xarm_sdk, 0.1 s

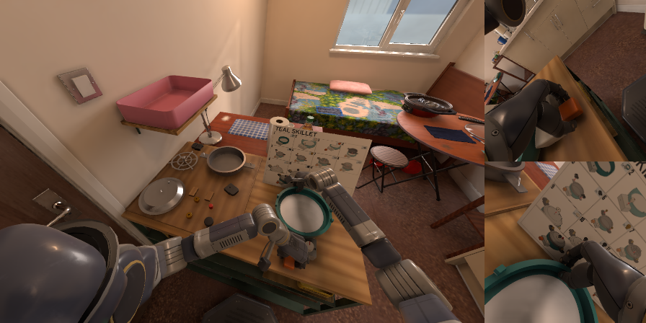R 627 -90 52, 0 -1 -100, 97 23 0, 2, tips 16 41 124, 27 57 126, 6 58 125, -10 43 56, -22 42 51. L 328 -87 26, 4 0 -100, 7 100 0, 41, tips 16 -17 124, 25 -72 126, 7 -72 126, -10 -43 56, -22 -41 51. Base. Camera 114 24 675, 69 21 -69, 30 -96 0
right.set_servo_cartesian([626.7, -90.0, 51.7, -179.8, 0.3, 103.3])
right.set_gripper_position(17)
right.move_thumb(15.7, 40.5, 123.7)
right.move_index(26.5, 56.9, 125.7)
right.move_middle(6.4, 57.9, 124.8)
right.move_ring(-10.1, 43.4, 55.8)
right.move_little(-22.0, 41.9, 51.0)
left.set_servo_cartesian([327.8, -87.0, 25.9, 180.0, 2.2, 176.2])
left.set_gripper_position(360)
left.move_thumb(16.4, -16.5, 124.2)
left.move_index(24.9, -72.2, 125.5)
left.move_middle(7.0, -72.2, 126.0)
left.move_ring(-9.8, -42.8, 56.1)
left.move_little(-22.0, -41.4, 50.8)
base.move(0.0, 0.0, 0.0)

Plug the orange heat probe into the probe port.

right.set_servo_cartesian([625.3, -89.6, 51.9, -179.7, 0.3, 103.4])
right.set_gripper_position(0)
right.move_thumb(20.7, 76.1, 103.5)
right.move_index(19.1, 34.4, 114.2)
right.move_middle(4.9, 38.3, 113.3)
right.move_ring(-10.2, 43.7, 55.6)
right.move_little(-21.6, 41.9, 51.1)
left.set_servo_cartesian([316.1, -87.0, 25.5, 180.0, 2.2, 176.2])
left.set_gripper_position(402)
left.move_thumb(15.6, -15.9, 124.2)
left.move_index(23.9, -76.9, 125.4)
left.move_middle(6.9, -76.9, 124.9)
left.move_ring(-9.8, -41.8, 61.1)
left.move_little(-22.0, -40.4, 54.8)
